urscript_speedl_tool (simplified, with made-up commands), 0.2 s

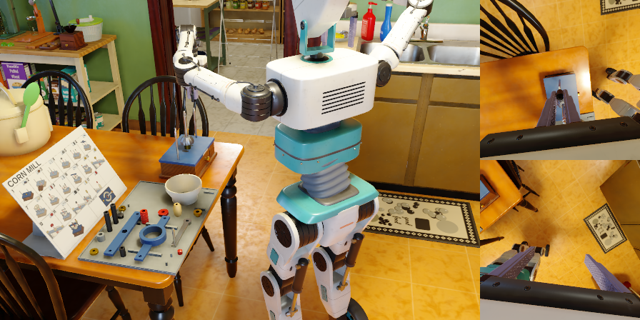R 383 517 1841, 0 100 0, 86 0 51, 128. L -213 686 1778, 0 100 0, 96 0 -28, 17. Base. Camera 1732, -1 49 87, 100 3 0

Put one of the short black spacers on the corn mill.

right: speedl(in_tool([0.000, 0.000, 0.000, 0.00, 0.00, 0.00]), a=5)
right: rq_move(0)
left: speedl(in_tool([0.003, -0.001, 0.095, 0.00, 0.00, 0.00]), a=5)
left: rq_move(255)
set_base([0.000, 0.000, 0.00])
